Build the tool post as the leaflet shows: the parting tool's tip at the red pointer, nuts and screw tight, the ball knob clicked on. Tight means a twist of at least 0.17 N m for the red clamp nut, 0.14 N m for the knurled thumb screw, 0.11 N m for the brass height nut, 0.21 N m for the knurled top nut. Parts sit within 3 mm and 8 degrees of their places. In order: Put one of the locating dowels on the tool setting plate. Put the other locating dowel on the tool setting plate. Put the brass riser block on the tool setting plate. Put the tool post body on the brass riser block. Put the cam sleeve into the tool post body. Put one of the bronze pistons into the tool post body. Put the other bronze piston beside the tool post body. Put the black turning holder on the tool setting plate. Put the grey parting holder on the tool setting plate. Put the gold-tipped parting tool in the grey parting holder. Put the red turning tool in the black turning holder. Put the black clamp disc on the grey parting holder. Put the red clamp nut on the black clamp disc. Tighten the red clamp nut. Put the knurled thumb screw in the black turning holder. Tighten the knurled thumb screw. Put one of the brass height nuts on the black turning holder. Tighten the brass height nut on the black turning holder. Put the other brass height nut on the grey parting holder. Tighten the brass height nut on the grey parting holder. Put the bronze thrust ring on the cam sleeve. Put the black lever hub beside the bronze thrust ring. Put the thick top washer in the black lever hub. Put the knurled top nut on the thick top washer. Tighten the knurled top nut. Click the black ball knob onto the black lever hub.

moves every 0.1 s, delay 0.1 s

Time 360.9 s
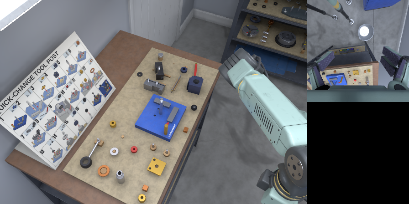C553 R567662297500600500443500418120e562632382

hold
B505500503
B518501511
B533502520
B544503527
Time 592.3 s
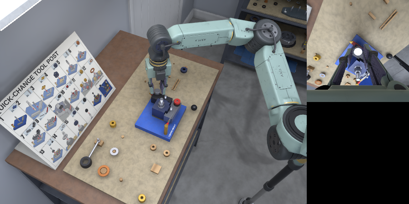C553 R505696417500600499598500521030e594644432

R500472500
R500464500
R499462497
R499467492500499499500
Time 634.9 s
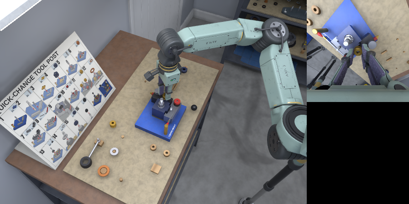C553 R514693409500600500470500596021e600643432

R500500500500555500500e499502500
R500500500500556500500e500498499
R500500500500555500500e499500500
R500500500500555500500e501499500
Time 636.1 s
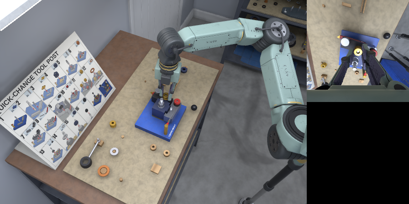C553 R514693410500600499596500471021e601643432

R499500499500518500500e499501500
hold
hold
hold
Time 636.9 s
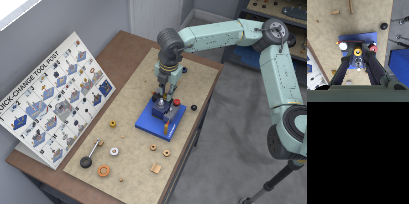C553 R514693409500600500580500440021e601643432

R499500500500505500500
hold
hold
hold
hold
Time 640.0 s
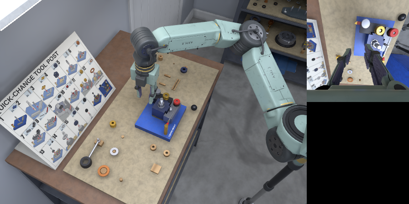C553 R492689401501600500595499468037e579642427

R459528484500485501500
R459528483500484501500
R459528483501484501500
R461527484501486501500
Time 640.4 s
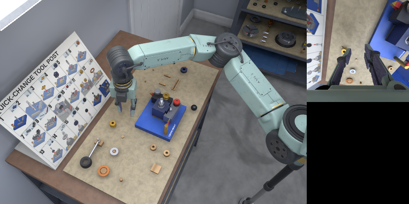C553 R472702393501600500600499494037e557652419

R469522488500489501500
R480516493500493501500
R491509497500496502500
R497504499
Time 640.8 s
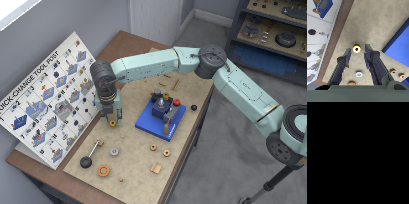C553 R462709390501600500600499506037e549657414

hold
hold
hold
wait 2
R500502500
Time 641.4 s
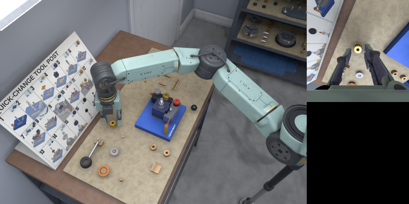C553 R462710390500600500600500506037e549657415

R500504500
R500506500
R500508500
R500507500
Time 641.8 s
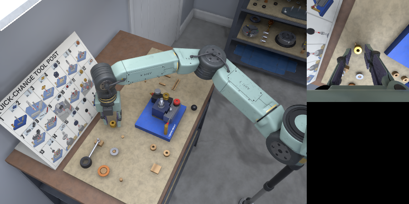C553 R462712390500600500600501506037e549658415

R500505500
hold
hold
R500500500500500500477
hold
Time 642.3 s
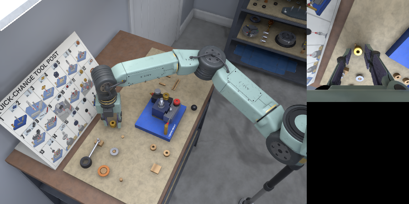C553 R462714390500600500600500506037e549659415

hold
hold
hold
hold
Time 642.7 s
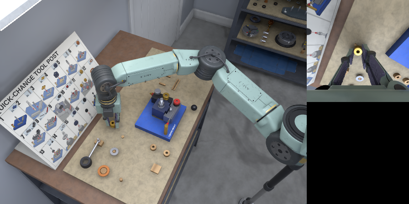C553 R462714390500600500600500506022e549659415

hold
R500500500500500500491
hold
hold
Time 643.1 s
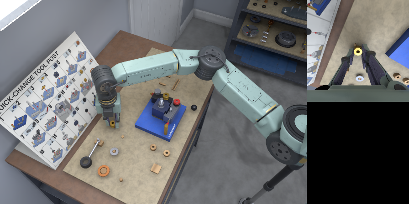C553 R462714390500600500600500506021e549659415

hold
hold
R500494500
R501485501
R503473501500498500500
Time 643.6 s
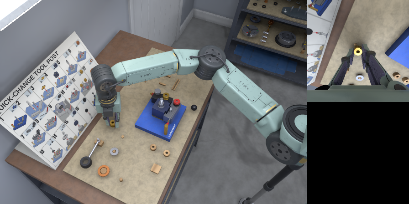C553 R462712390500600500600500506021e549659415

R508467501500495500500
R520467502500486499500
R533471504500477499500
R542476505500471500500
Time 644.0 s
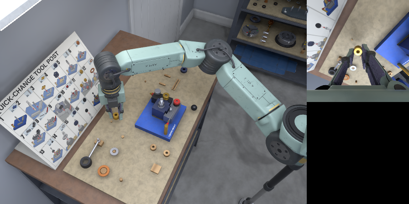C553 R468698390500600500598500522021e552652416

R546477505500467500500
R548478506500466499500
R547479506499466498500e532501518
R548478506499466498500
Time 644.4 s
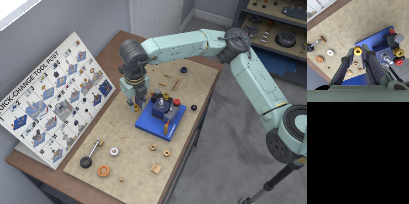C553 R491687393499600500572501569021e572648427

R548478506500466499500
R546480505500467499500e538490510
R542484505500470498500e535491508
R535492504500475499500e528500508
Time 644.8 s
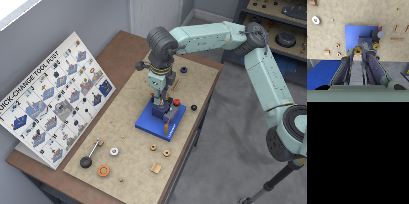C553 R508679394499600500536500593021e584647431

R525503503499482499500e522502506
R514515501499490499500e518499503
R505522500500496499500e510501502
R501521500
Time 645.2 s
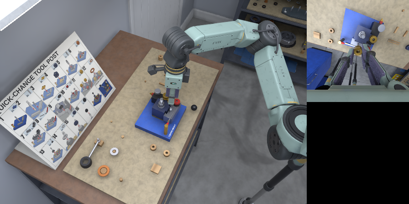C553 R518682395500600500514500599021e595647433

R500516500
R500509500
R500504500
hold
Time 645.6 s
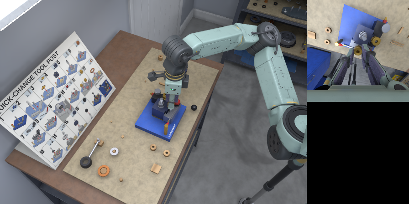C553 R518688395501600500513500599021e596649434

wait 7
R501501500
R501503500
R500505500
R500506500
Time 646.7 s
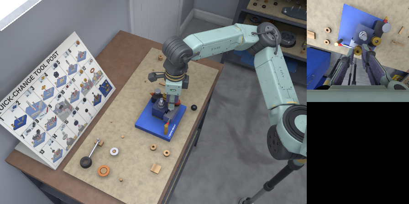C553 R518689395501600500514500599021e596649434

R500506500
R500505501
R500504501
R500503500
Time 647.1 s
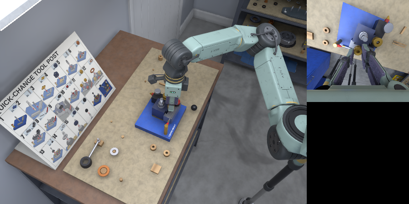C553 R518692395501600500514500599021e596650435

hold
hold
R500500500500504500500
R500500500500523500500
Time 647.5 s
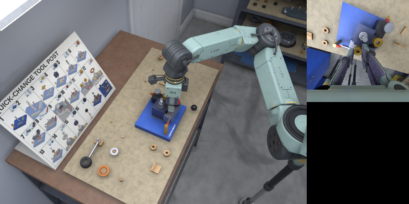C553 R518692395500600500514500599021e597651435

R500501500500543500500
R500501500501553500500
R500501501500555500500e504487495
R500501501500555500500e502496498
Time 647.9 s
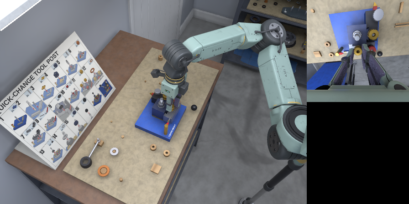C553 R518692395500600500562500578021e599644433

R500501501500553499500e498503501
R500501501500554499500e500498499
R500501502500554499500e500500500
R501501502500555499500e502495498
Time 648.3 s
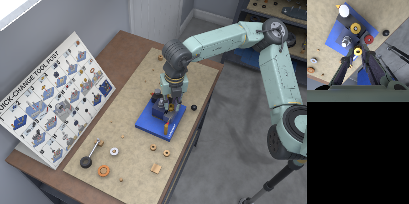C553 R518692395500600499600500508021e600643432

R500501502500554499500e504488495
R501501502501543499500e501495498
R501501502501531499510e499502501
R500501501500516500506
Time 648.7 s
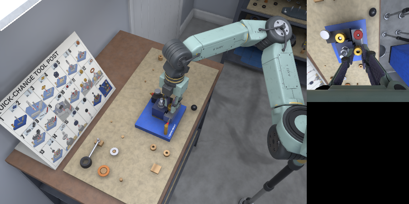C553 R518692395500600499577500437021e601641431

hold
hold
R500499500500496499500
R500499500500476500500
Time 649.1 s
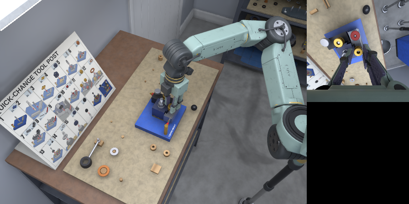C553 R518693396499600499568500426027e601641432

R500500500500455500500
R500500500500445500500e490526509
R500500500500445500500
R500500500500444500500e495511503
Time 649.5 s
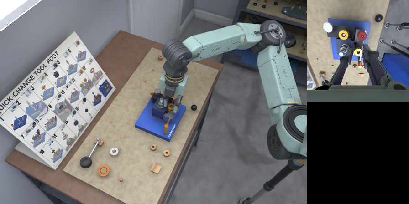C553 R518692396500600499599500484027e597651435

R500500500501444500500e497504501
R501499500501444500500e500499500
R500500499500444500500e500500500
R500500500500444500500e502496499
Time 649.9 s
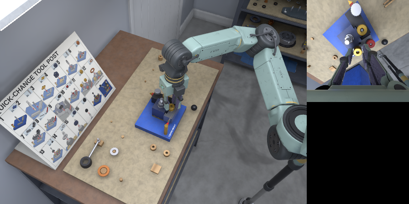C553 R518692396501600500583499555027e596651435

R500500500500446500500
R501499500500455500500e501500500
R500500500499468500487e504493498
R500500500500484500500
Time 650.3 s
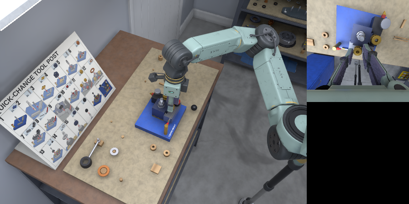C553 R518692396500600500520500598027e597651435

hold
R500500501
R500500501500500500500
hold
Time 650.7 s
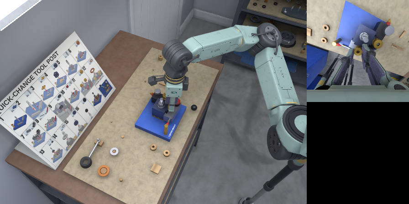C553 R518692395500600500506500600022e597650435

hold
R500500501500501500490
R500500501500504500500
R500500501500524500500
